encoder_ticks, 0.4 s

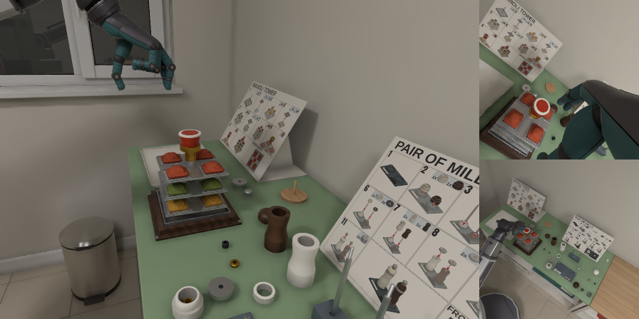R joints -25 113 76 -4 -76 7, 611 271 345, -1 1 -100, 95 31 0, 80, tips 15 0 122, 23 95 122, 6 95 123, -9 31 78, -19 32 70. Torso joints 688. Base. Camera 780 -378 452, 6 92 -40, 100 -5 4
1761,3334,76,2005,1179,2130,80,15,0,122,23,95,122,6,95,123,-9,31,78,-19,32,70,688,0,0,2048

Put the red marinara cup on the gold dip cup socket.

done
